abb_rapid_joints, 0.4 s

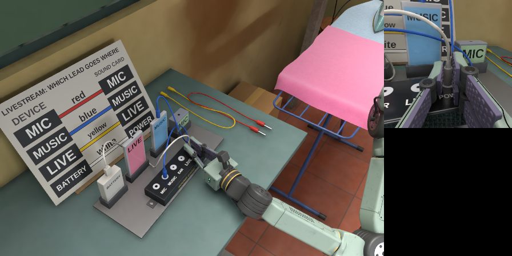R joints -117 51 73 109 67 40 48, 665 372 61, 98 -20 1, -20 -98 3, 10. Torso joints 575. Base. Camera 264 913 810, 42 -57 -71, -80 -60 1
MoveAbsJ [-117.2,51.2,73.1,109.4,67.3,40.3,47.9], vmax, fine, tool0;
g_MoveTo 10.4;
Set_torso [574.5];
Set_base [0.0,0.0,0.0];

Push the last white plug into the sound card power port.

MoveAbsJ [-117.3,51.6,73.2,109.7,67.5,40.3,47.0], vmax, fine, tool0;
g_MoveTo 24.6;
Set_base [-0.1,0.2,0.0];
